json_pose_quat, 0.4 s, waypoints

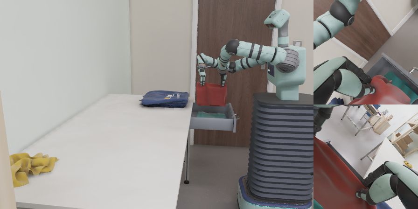R 528 -156 965, 0 1 -100, 2 100 1, 0, tips 14 30 104, 18 42 105, 3 42 106. L 382 -155 964, 0 1 -100, 2 100 1, 0, tips 12 -30 105, 18 -41 105, 3 -40 106. Base. Camera 555 1966 1359, 14 -96 -25, -99 -15 0
{"right": {"position": [0.528, -0.156, 0.965], "rotation": [0.001, 0.010, 1.000, 0.003], "gripper": 0.000, "thumb": [0.014, 0.030, 0.104], "index": [0.018, 0.042, 0.105], "middle": [0.003, 0.042, 0.106]}, "left": {"position": [0.382, -0.155, 0.964], "rotation": [0.000, -0.009, -1.000, -0.005], "gripper": 0.000, "thumb": [0.012, -0.030, 0.105], "index": [0.018, -0.041, 0.105], "middle": [0.003, -0.040, 0.106]}, "base": [0.000, 0.000, 0.000]}

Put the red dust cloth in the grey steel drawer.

{"right": {"position": [0.527, -0.216, 0.876], "rotation": [0.000, 0.010, 1.000, 0.001], "thumb": [0.019, 0.070, 0.079], "index": [0.014, 0.014, 0.088], "middle": [0.004, 0.027, 0.096]}, "left": {"position": [0.381, -0.214, 0.876], "rotation": [-0.001, -0.008, -1.000, -0.003], "thumb": [0.019, -0.073, 0.078], "index": [0.014, -0.013, 0.088], "middle": [0.005, -0.024, 0.095]}}
